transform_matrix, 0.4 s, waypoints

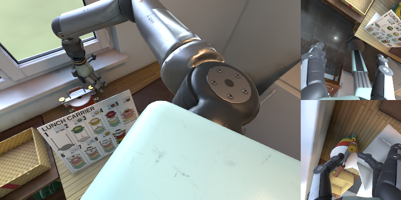R 640 -350 1026, 9 2 -100, -99 -13 -10, 34, tips 0 -26 145, 23 99 132, 0 25 147, -23 103 129. L 453 177 1316, 0 0 -100, 0 -100 0, 126, tips 0 76 145, 23 -74 147, 0 -74 147, -23 -74 147. Base. Head -60 54. Camera 93 -64 1596, 29 -51 -81, -87 -50 0
right matrix: 0.128 -0.987 0.094 0.640 -0.992 -0.126 0.023 -0.350 -0.010 -0.096 -0.995 1.026; gripper: 0.034; thumb: 0.000 -0.026 0.145; index: 0.023 0.099 0.132; middle: 0.000 0.025 0.147; ring: -0.023 0.103 0.129
left matrix: 1.000 0.001 -0.003 0.453 0.001 -1.000 0.001 0.177 -0.003 -0.001 -1.000 1.316; gripper: 0.126; thumb: 0.000 0.076 0.145; index: 0.023 -0.074 0.147; middle: 0.000 -0.074 0.147; ring: -0.023 -0.074 0.147
base: 0.000 0.000 0.000
head: -1.046 0.944

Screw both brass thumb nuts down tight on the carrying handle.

right matrix: 0.202 -0.975 0.097 0.662 -0.979 -0.199 0.035 -0.307 -0.015 -0.102 -0.995 1.026; gripper: 0.033; index: 0.023 0.104 0.129
left matrix: 1.000 0.001 -0.001 0.452 0.001 -1.000 0.000 0.177 -0.001 0.000 -1.000 1.317
base: 0.003 0.003 -0.065
